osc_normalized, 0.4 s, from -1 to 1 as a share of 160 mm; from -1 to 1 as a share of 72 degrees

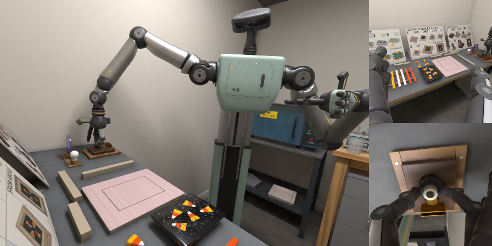R 236 -709 54, 0 1 -100, -59 -81 -1, 30, tips 0 -24 144, 23 91 138, 0 23 146, -23 91 139. L 424 137 346, 47 -88 -7, -88 -47 -5, 126, tips 0 76 145, 23 -74 147, 0 -74 147, -23 -74 147. Base. Camera 1000 -162 338, -98 -14 -17, -16 98 8

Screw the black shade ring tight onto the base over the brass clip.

[0.003, 0.005, -0.003, 0.003, 0.002, -0.680, 0.76, 0.000, 0.000, 0.000, 0.000, -0.040, 0.024, 0.000, 0.000, 0.000, 0.000, -0.020, 0.011, 0.000, 0.000, 0.000, 0.000, 0.000, 0.000, -1.00, 0.000, 0.000, 0.000, 0.000, 0.000, 0.000, 0.000, 0.000, 0.000, 0.000, 0.000, 0.000, 0.000, 0.000, 0.000]
